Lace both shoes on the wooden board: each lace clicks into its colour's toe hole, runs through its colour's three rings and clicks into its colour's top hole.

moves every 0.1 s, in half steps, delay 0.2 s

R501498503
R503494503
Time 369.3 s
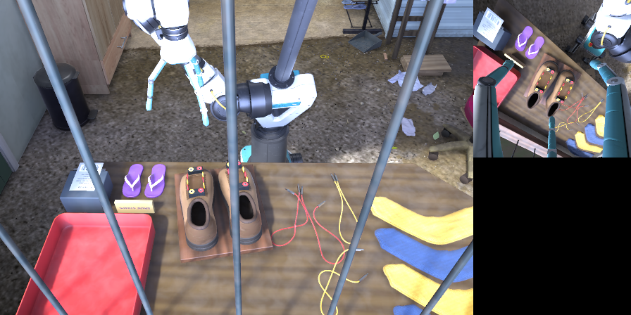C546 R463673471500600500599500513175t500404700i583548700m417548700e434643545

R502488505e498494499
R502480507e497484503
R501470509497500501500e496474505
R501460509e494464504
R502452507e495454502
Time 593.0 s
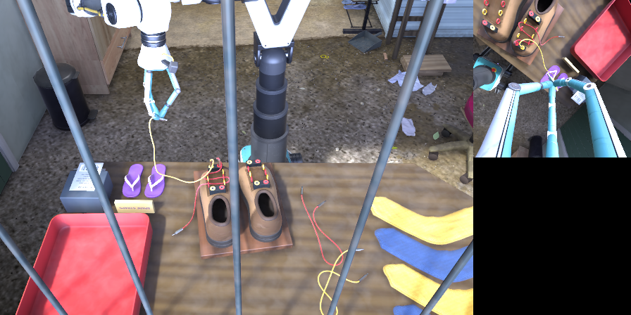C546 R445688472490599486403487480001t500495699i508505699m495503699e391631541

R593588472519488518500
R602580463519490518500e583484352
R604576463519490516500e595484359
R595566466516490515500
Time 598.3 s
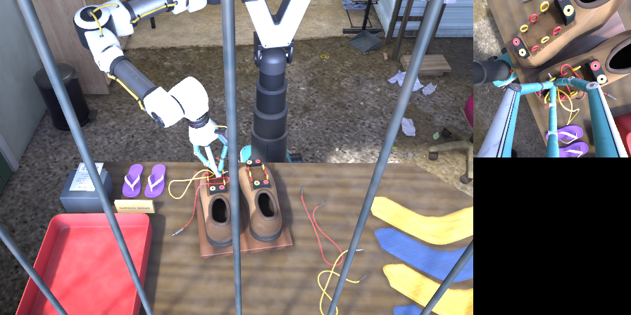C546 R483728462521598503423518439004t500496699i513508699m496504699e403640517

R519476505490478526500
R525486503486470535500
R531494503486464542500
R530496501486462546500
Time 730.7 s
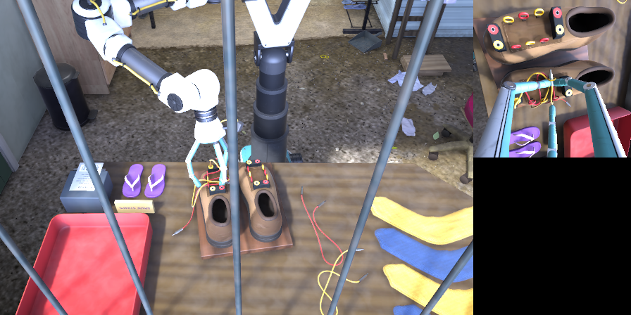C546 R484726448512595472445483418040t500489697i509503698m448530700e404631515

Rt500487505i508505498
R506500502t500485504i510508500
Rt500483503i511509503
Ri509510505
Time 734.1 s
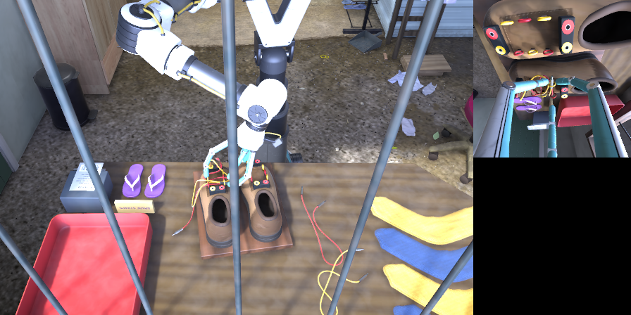C546 R490724448459591490456471415048t500484700i514508699m448530700e442624483

R499510502
hold
Ri499500501
hold
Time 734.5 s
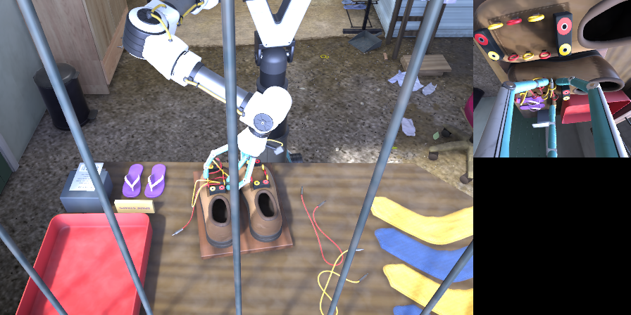C546 R489726448456589491454469417048t500484700i513508699m448530700e445625482

Ri500500502
Ri501500502
Rt500507500i493495501
Ri491494501
R497502503502502501500i491493501
Rt500503500i491493499
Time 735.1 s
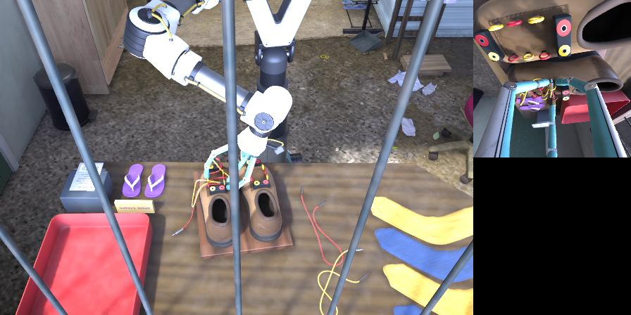C546 R489726447456590491454469417041t500489700i508505701m448530700e445625482

Rt500505499i491493496
Rt500506498i493495496
Rt500508497i498498497
Rt500509496i500499497
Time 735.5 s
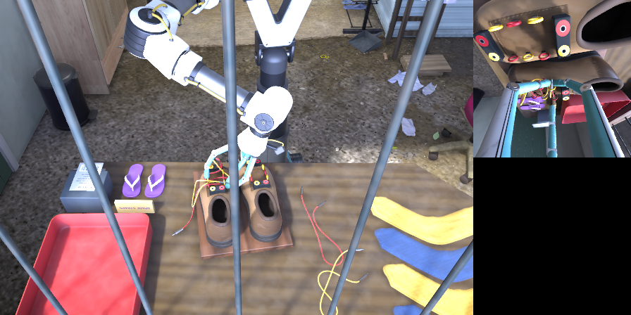C546 R489726447456590492454470417039t500490700i507504701m448530700e445625482

Rt500509496i501499497
Rt500508496i500498497
Rt500505498i498496498
Rt500503500i496494499
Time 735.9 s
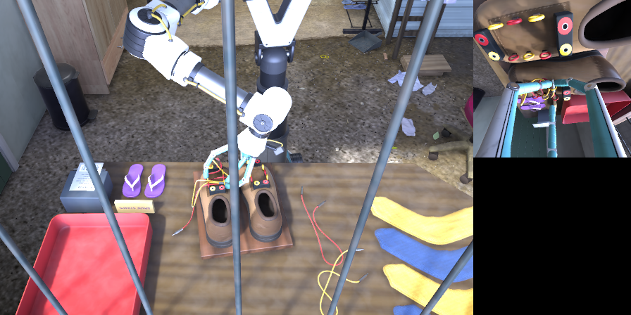C546 R489727448456590492453470417039t500494698i510506698m448530700e444626482

hold
hold
R506498502
R512496502499502497500
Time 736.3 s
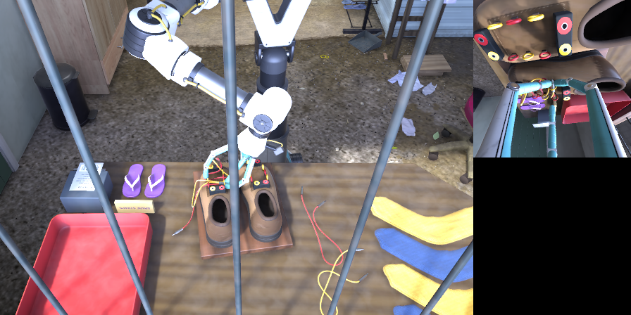C546 R489727448456590492453470417039t500492699i509506699m448530700e445626482

R517496500498508493500
R522494500497512490500
R520492497498514489500
R520492499500512489500
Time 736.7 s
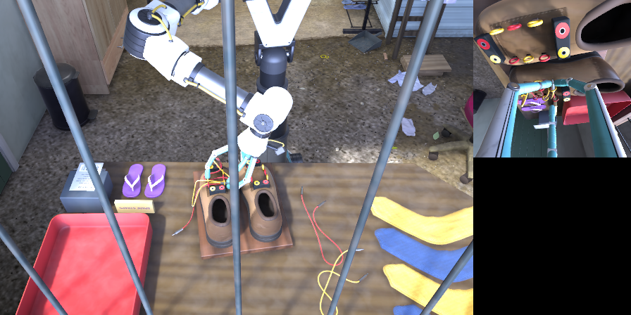C546 R491727448458591493450471419039t500493699i509506699m448530700e445626482

hold
hold
R504498501
hold
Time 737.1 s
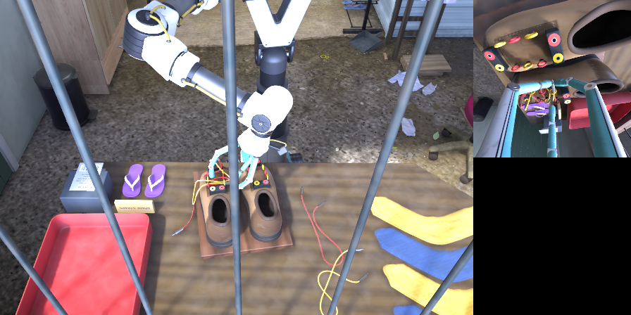C546 R494726447463593495444473421039t500493699i509506699m448530700e444626482

hold
R507496503
R514496503
R520496504
R522494504
R525492503
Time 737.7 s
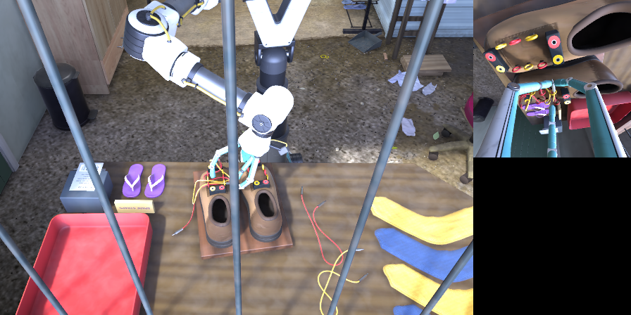C546 R495726447463593495444473421039t500493699i509506699m448530700e445627482

R526488504501500498500
R524480505503492486500
R521470506508484475500
R514464508509476465500
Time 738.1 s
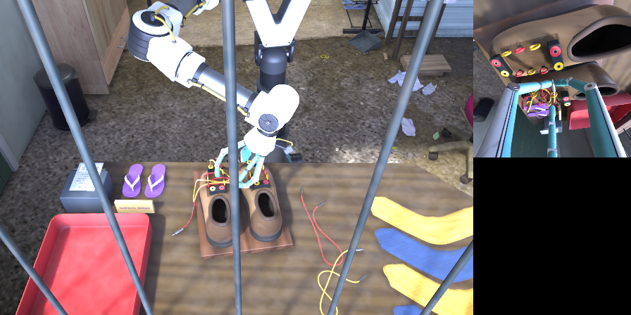C546 R499725448463593495444474421039t500493699i509506699m448530700e447626481

R512460507511472461500
R516458508509472461500
R522454509508476462500
R534450511506482468500
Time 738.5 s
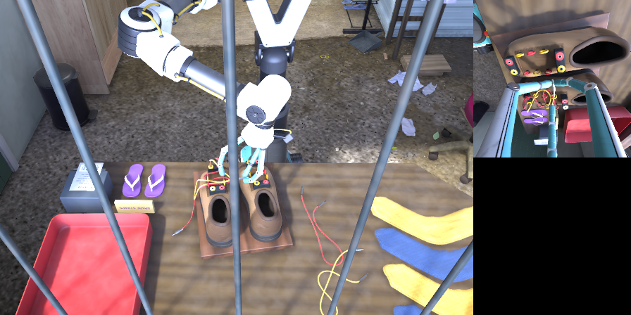C546 R502720449482598497452489413039t500493699i509506699m448530700e435626487

R546444509503488475500
R558438510503496482500
R569434510501500487500e519478490
R575432512502504490500e529470486
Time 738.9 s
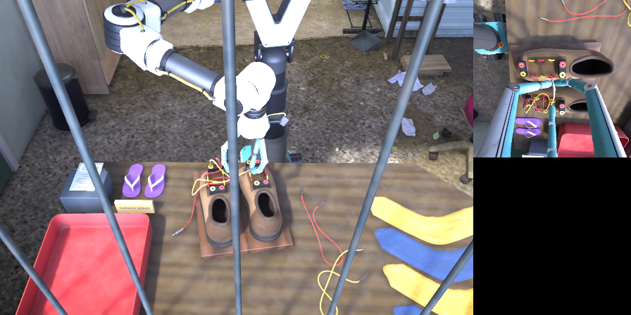C546 R509712450500600500460500408039t500493699i509506699m448530700e431626489

R577430513501504492500e534468483
R577430513501506492500e534476483
R575428512501506492500e536474484
R575430512501506492500e536478484
